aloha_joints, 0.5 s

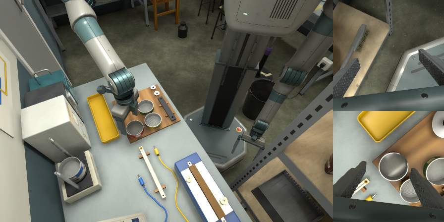R joints 71 69 -104 115 -115 68 -31, 449 -436 960, 0 -8 -100, -99 10 -1, 95. L joints -9 1 -12 30 -3 7 3, 239 188 460, 46 -12 -88, -22 -97 1, 128. Torso joints 926. Base. Camera 827 -157 1667, -55 -16 -82, -26 97 -2
[-0.163, 0.024, -0.215, 0.530, -0.053, 0.131, 0.044, 1.00, 1.235, 1.212, -1.817, 2.010, -2.000, 1.186, -0.549, 0.74, 0.926, 0.000, 0.000, 0.000]

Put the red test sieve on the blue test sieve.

[-0.162, 0.023, -0.214, 0.528, -0.053, 0.131, 0.044, 1.00, 1.175, 1.198, -1.832, 2.011, -2.055, 1.139, -0.513, 0.74, 0.926, 0.000, 0.000, 0.000]
